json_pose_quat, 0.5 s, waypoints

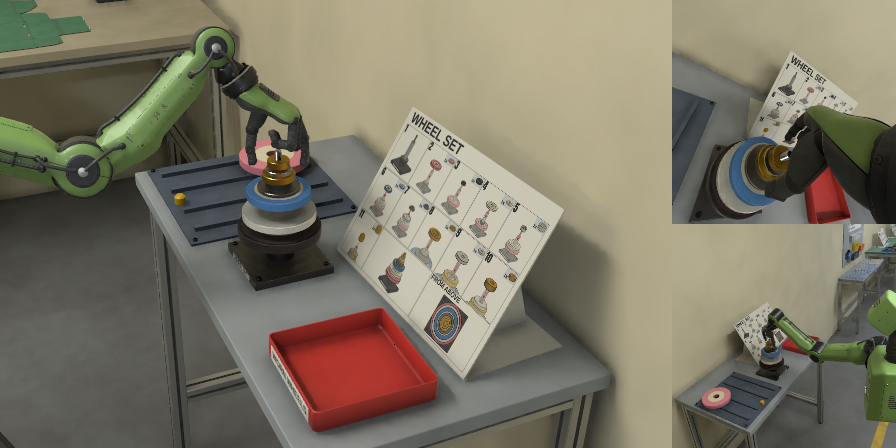R 616 -498 204, -8 -8 -99, 71 -70 0, 49, tips 15 3 124, 15 91 126, 7 43 74, -10 41 66. Base. Camera -338 -1612 930, 61 62 -50, 72 -69 2
{"arm": {"position": [0.616, -0.498, 0.204], "rotation": [0.022, 0.920, 0.387, -0.054], "gripper": 0.049, "thumb": [0.015, 0.003, 0.124], "index": [0.015, 0.091, 0.126], "middle": [0.007, 0.043, 0.074], "ring": [-0.010, 0.041, 0.066]}, "base": [0.000, 0.000, 0.000]}

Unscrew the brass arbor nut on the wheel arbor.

{"arm": {"position": [0.611, -0.493, 0.204], "rotation": [0.000, 0.954, 0.299, -0.002], "thumb": [0.015, 0.003, 0.125], "middle": [0.007, 0.043, 0.073], "ring": [-0.010, 0.040, 0.065]}}
